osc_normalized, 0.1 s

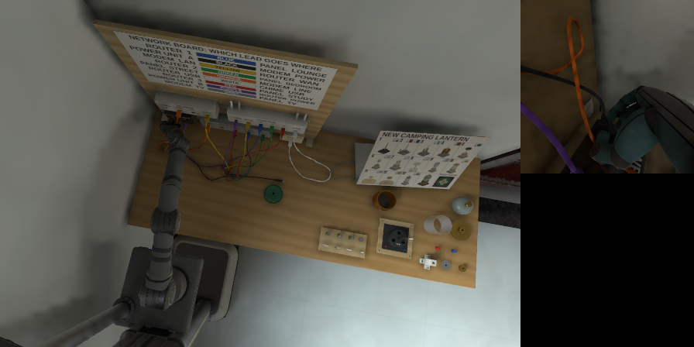R 721 149 72, 69 -5 -72, 0 100 -7, 6, tips 14 25 89, 15 52 90, 5 36 61. Base. Camera 323 -300 1356, 19 2 -98, 18 -98 1

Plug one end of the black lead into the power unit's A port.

[0.000, 0.000, 0.000, 0.000, 0.000, 0.000, 0.67, 0.000, 0.000, 0.000, 0.000, 0.000, 0.000, 0.000, 0.000, 0.000, 0.000, 0.000, 0.000]
